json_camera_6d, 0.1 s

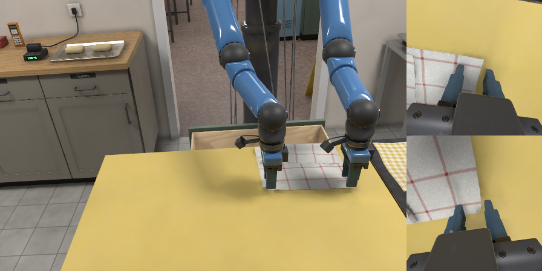R 200 133 1090, 7 82 57, -3 57 -82, 34. L 430 125 1074, 7 82 57, -4 58 -82, 34. Base. Camera 1547, -7 -84 -54
{"right": {"position": [0.200, 0.133, 1.090], "rotation": [0.997, -0.046, -0.065, -0.027, 0.571, -0.821], "gripper": 0.034}, "left": {"position": [0.430, 0.125, 1.074], "rotation": [0.997, -0.038, -0.071, -0.036, 0.577, -0.816], "gripper": 0.034}, "base": [0.000, 0.000, 0.000]}

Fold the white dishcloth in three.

{"right": {"position": [0.200, 0.139, 1.094], "rotation": [0.997, -0.046, -0.065, -0.027, 0.571, -0.821], "gripper": 0.034}, "left": {"position": [0.431, 0.130, 1.079], "rotation": [0.997, -0.038, -0.071, -0.036, 0.577, -0.816], "gripper": 0.034}, "base": [0.000, 0.000, 0.000]}
